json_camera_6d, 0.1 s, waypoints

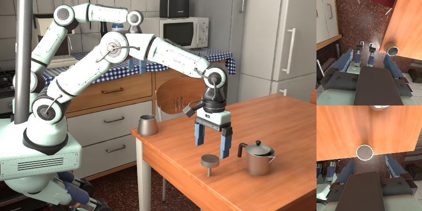R 163 127 920, 0 94 33, 60 26 -76, 94. L -98 -167 1375, 0 94 33, 56 27 -78, 94. Camera 1291, 0 -94 -33
{"right": {"position": [0.163, 0.127, 0.920], "rotation": [0.803, -0.200, 0.561, 0.596, 0.262, -0.759], "gripper": 0.094}, "left": {"position": [-0.098, -0.167, 1.375], "rotation": [0.828, -0.188, 0.529, 0.561, 0.270, -0.783], "gripper": 0.094}}

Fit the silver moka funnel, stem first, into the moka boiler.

{"right": {"position": [0.163, 0.133, 0.932], "rotation": [0.805, -0.201, 0.558, 0.593, 0.264, -0.760], "gripper": 0.075}, "left": {"position": [-0.098, -0.167, 1.375], "rotation": [0.828, -0.188, 0.529, 0.561, 0.270, -0.783], "gripper": 0.094}}
